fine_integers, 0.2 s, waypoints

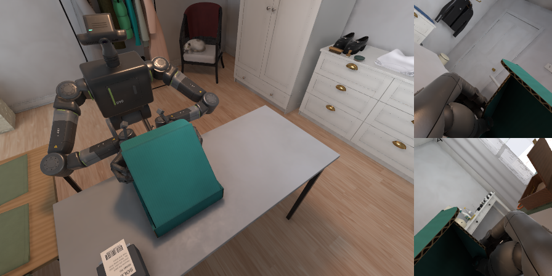R 568 -139 184, 97 24 -1, 24 -96 12, 2, tips 15 35 124, 21 53 126, 4 51 124, -13 56 121, -27 49 109. L 566 120 180, 96 -28 -2, -28 -94 -17, 5, tips 15 -37 125, 21 -60 128, 4 -54 125, -13 -63 121, -28 -49 109. Base. Camera 1069 -138 782, -59 38 -71, 56 83 -1
56820,-13934,18360,-21440,-3916,-21477,170,1507,3519,12390,2051,5264,12615,439,5114,12418,-1264,5572,12106,-2734,4880,10947,56551,12048,18032,21369,-4945,21362,460,1459,-3714,12459,2121,-5981,12759,421,-5366,12477,-1264,-6289,12140,-2784,-4898,10921,0,0,0

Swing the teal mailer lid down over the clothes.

56527,-13676,17541,-21365,-4065,-21506,0,1531,3881,12293,2003,4609,12362,420,5105,12389,-1263,5553,12098,-2741,4926,10946,56235,11782,17355,21285,-5200,21287,0,1591,-4242,12328,2025,-4646,12337,436,-5333,12453,-1251,-6206,12094,-2774,-4894,10922,11,-1,1
